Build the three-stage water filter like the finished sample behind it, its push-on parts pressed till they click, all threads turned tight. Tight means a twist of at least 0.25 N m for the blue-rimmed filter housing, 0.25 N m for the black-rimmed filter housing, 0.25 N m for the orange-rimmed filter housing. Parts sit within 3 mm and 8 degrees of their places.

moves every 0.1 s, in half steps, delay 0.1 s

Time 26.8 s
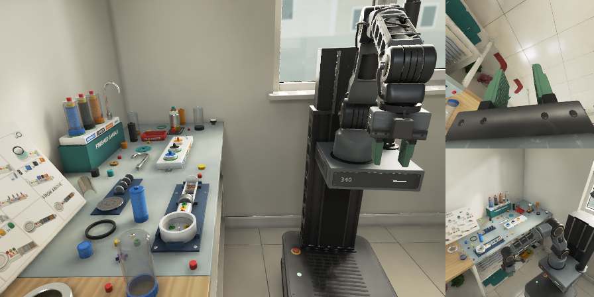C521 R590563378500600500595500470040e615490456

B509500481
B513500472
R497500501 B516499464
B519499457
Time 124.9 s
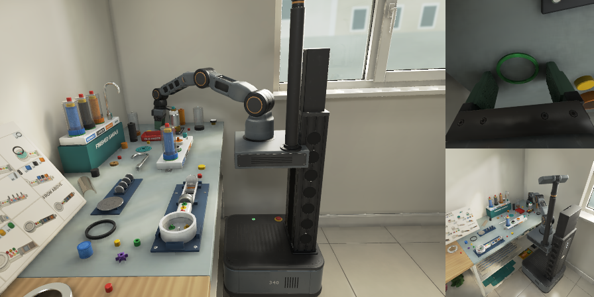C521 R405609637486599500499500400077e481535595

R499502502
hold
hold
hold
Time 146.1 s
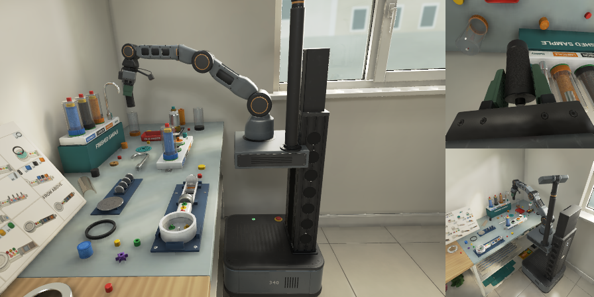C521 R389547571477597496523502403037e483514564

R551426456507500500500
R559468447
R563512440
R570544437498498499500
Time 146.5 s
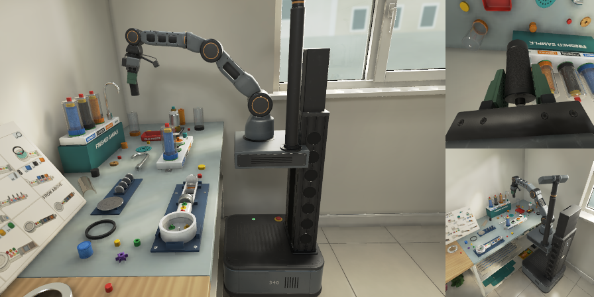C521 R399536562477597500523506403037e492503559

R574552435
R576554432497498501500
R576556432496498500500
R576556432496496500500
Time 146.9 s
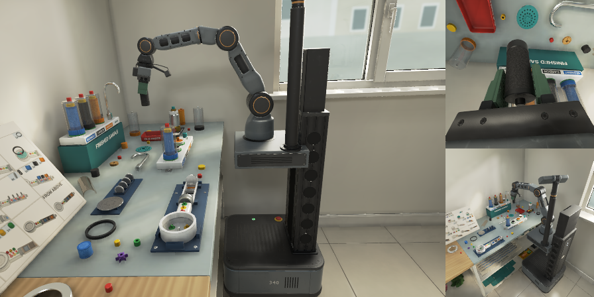C521 R414546548476597499524505403037e509492554

R575556433497496498500
R574554431497494498500
R574554431496494500500
R576554432496492500500
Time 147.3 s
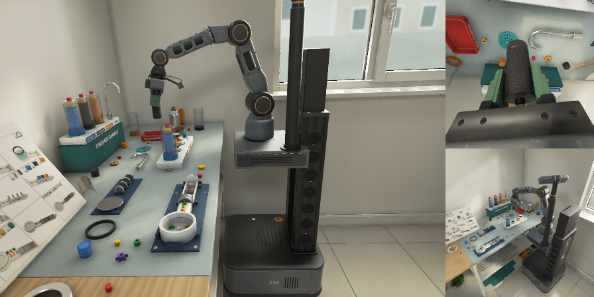C521 R430558533476597496528502404037e521487552

R575556433497488498500
R570556437497486498500
R562554442498488499500
R548546457498490499500
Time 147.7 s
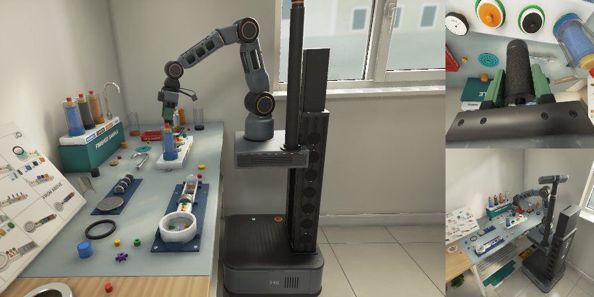C521 R445570520477597492535500406037e528485551

R532534471498490499500
R516518486
hold
hold
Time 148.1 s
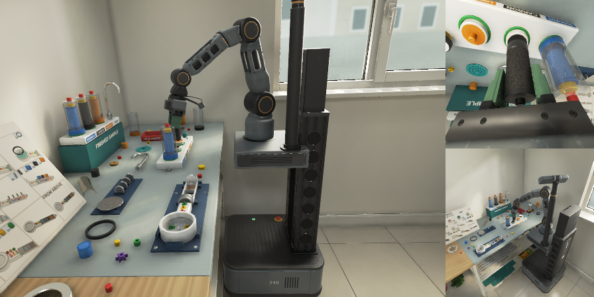C521 R451576515478597490540499408037e529485549

R500498500
R498498499
R492500497
R485502498
R483502497
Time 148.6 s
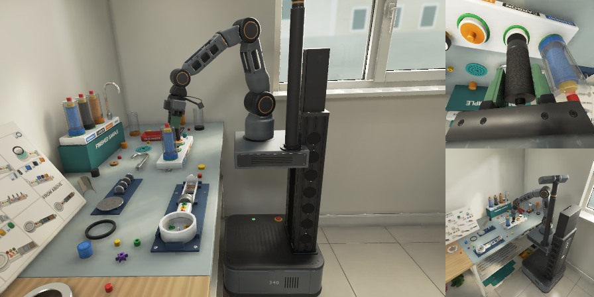C521 R450576514478597490540499408037e529485549

R488500497
R494500499
R500506500
R500514500
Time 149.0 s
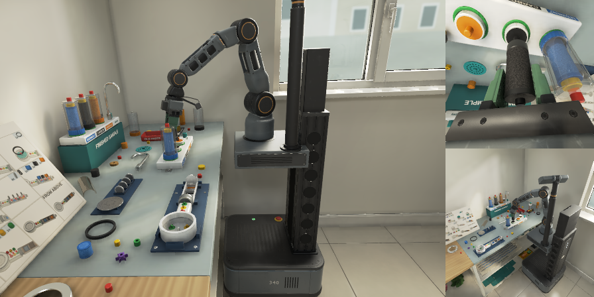C521 R448576514478597490540499408037e526486548

R500518500
R500520500
R500516500
R500516500
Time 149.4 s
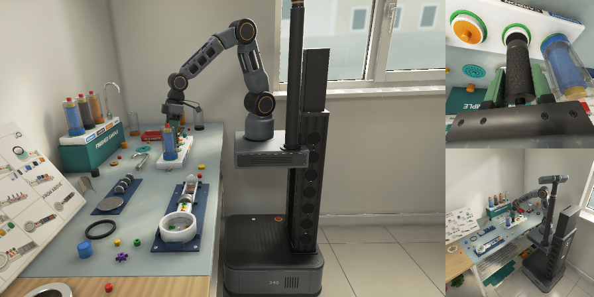C521 R448580514478597490540499408037e525486548

R500516500
R500516500
R500514500
R500508500
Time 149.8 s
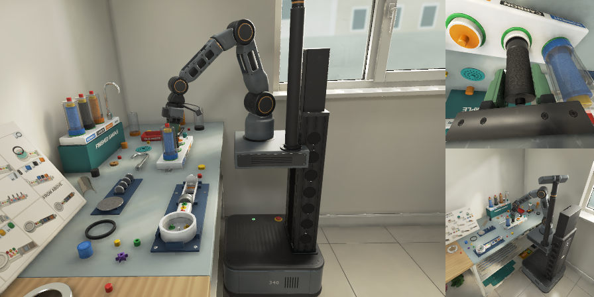C521 R448583514478597490540499408037e523487547

hold
hold
R500502500500500500514
hold
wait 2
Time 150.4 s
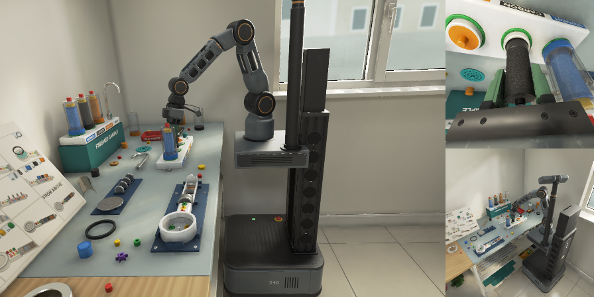C521 R448584514478597490540499408041e523487547

hold
hold
R499486502
R499458502
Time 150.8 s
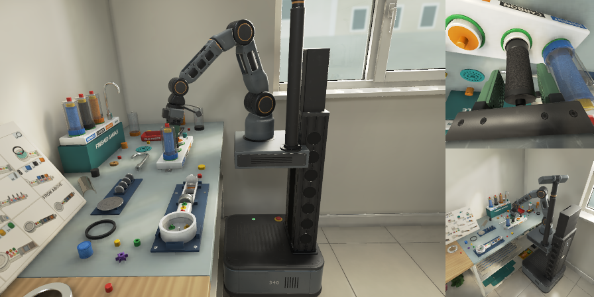C521 R448584514478597490540499408051e522487547

R498432518500504500509
R497416546500514500500
R493428583499530497500
R490460614499546494500
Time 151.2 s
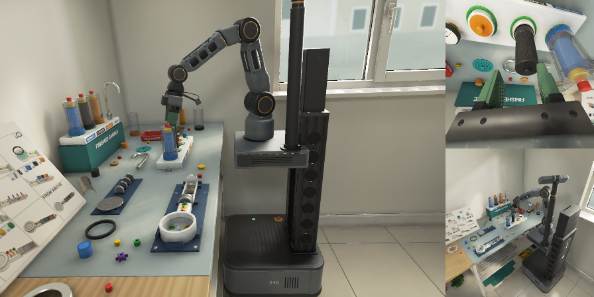C521 R447570520477597491534499406053e529485550

R487490634498558492500
R486502640496566491500
R488504641496570491500
R488504641496570491500
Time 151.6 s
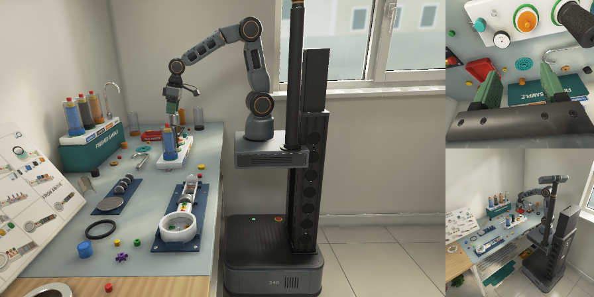C521 R445567547480598497492496400060e532484555

R488504641496570491500
R489504639495572492500
R489504639495572492500
R489504639495570492500
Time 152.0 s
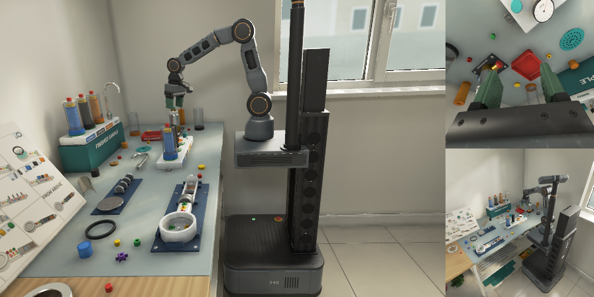C521 R442567575486599502445494417060e527485559

R487504638495568492500
R489504639495566492500
R489504639495562492500
R489506639495560492500
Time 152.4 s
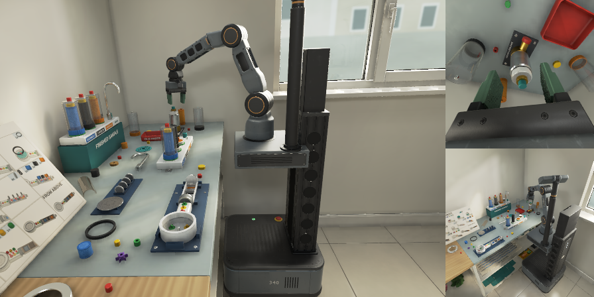C521 R440567603493600503413495451060e518489567

R487518638495556492500
R487536631496550495500
R489552620498542496500
R489560604499532497500
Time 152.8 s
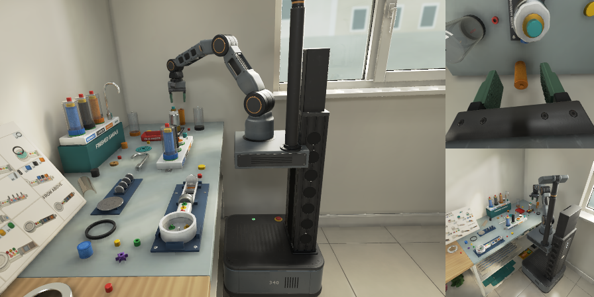C521 R438572631498600500401499487060e507498582

R491558582499522497500
R493548560500514500500
R495532535
R498514515
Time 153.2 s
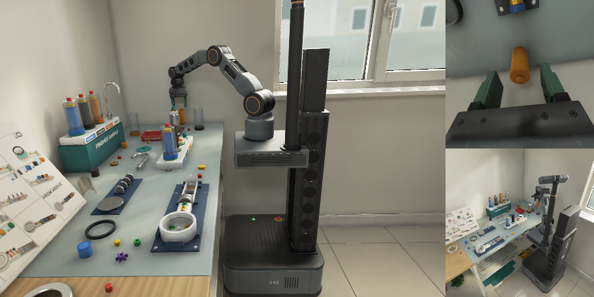C521 R436582646500600499400500502060e500509593

hold
hold
hold
R503518499
R507534500501500498500
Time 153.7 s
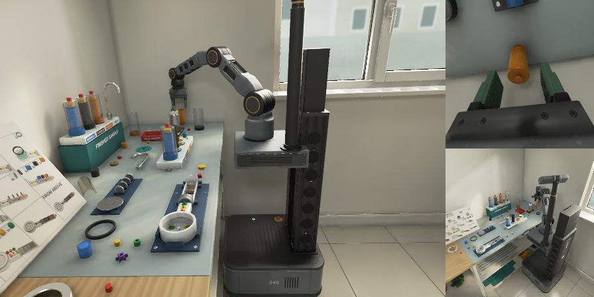C521 R436583647500600500400500502060e499510595

R507546500
R502546501
R500542500
R500532500
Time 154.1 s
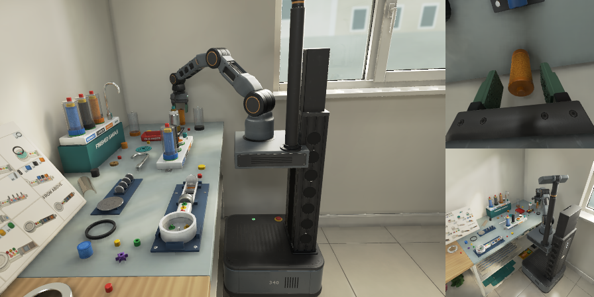C521 R437591647500600500400500502060e498512596

R500516500
hold
hold
R500500500500500500467
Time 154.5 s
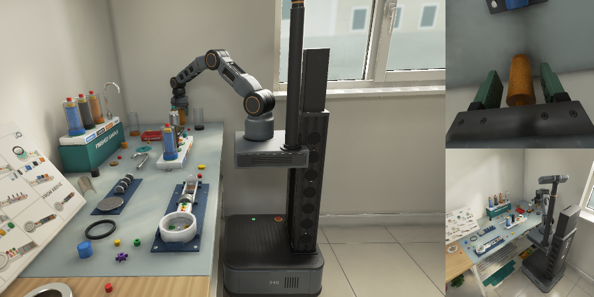C521 R437595647500600500400500502060e497513596

hold
hold
hold
hold
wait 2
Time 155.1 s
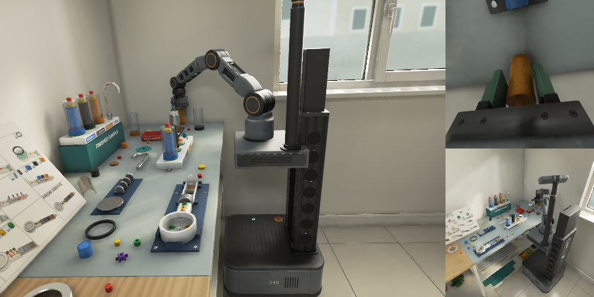C521 R437595647500600500400500502039e497514596

hold
hold
hold
R500476493
R502448482500498500500
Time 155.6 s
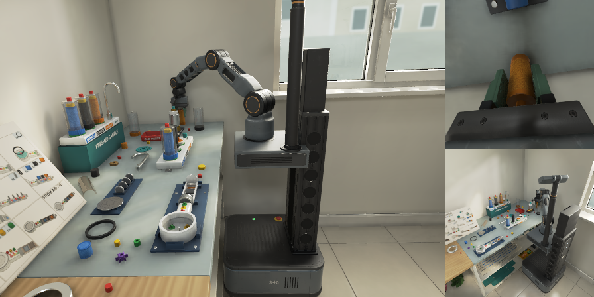C521 R437595647500600500400500502037e497513596

R504418463500492500500
R509404444500486500500
R510398431500480500500
R512398425500474500500
